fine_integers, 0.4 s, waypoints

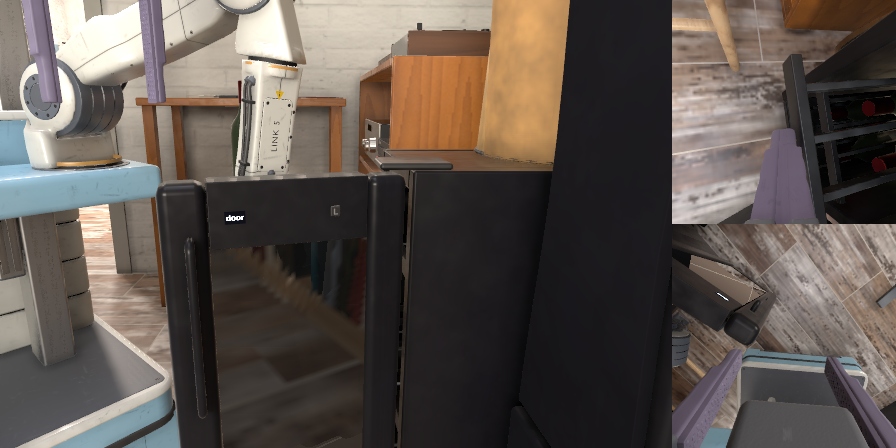R 600 108 712, 0 0 -100, 0 -100 0, 80. L 538 437 344, -1 49 -87, 70 62 34, 0. Camera 1045 -68 701, -66 71 -25, 73 68 0
59961,10808,71169,-31407,-2,-2,8000,53771,43689,34436,-10784,-26434,-6902,0

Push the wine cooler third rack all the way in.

59962,10800,71180,-31410,-7,-6,8000,59323,49271,34508,-11413,-26621,-9763,14
